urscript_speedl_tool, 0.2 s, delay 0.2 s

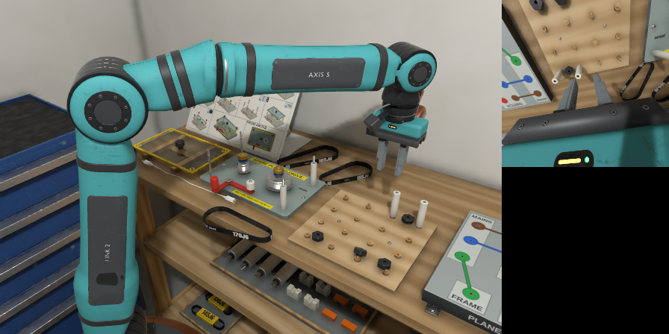R 288 464 754, -1 100 0, -76 -1 64, 30. Camera 612, -2 51 86, 100 5 0

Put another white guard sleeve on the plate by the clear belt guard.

speedl(in_tool([-0.002, -0.001, 0.061, 0.00, 0.00, 0.00]), a=5)
rq_move(186)
